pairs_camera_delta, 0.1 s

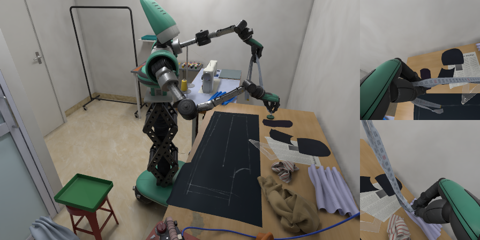R 502 -53 1215, 30 80 51, 95 -31 -7, 0, tips 14 45 124, 25 45 124, 7 53 126, -10 43 56, -22 42 51. L 463 -364 1360, 3 92 38, -99 9 -13, 0, tips 15 -46 125, 21 -52 126, 6 -48 126, -12 -47 122, -28 -49 109. Base. Camera 1731, -1 -86 -51

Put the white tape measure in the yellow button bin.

R: position x=+2 y=+10 z=+27 rotation rx=-0.6 ry=-2.1 rz=+3.6 grip=+1 thumb thumb_x=+5 thumb_y=+28 thumb_z=-14 index index_x=-6 index_y=-10 index_z=-5 middle middle_x=-2 middle_y=-15 middle_z=-8 ring ring_x=+0 ring_y=+0 ring_z=+0 little little_x=+0 little_y=+0 little_z=+0 | L: position x=+0 y=+0 z=+0 thumb thumb_x=+4 thumb_y=-29 thumb_z=-14 index index_x=-2 index_y=+20 index_z=-9 middle middle_x=-1 middle_y=+8 middle_z=-4 ring ring_x=+0 ring_y=+0 ring_z=+0 little little_x=+0 little_y=+0 little_z=+0 | base forward=+0 left=+0 turn_left=+0.0
